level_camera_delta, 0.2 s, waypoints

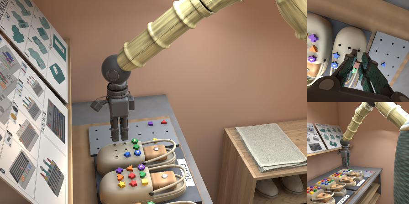R -108 732 998, 0 100 0, -19 0 98, 16. Camera 870, 0 52 85, 100 0 0

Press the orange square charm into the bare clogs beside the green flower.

R500505499500500500494
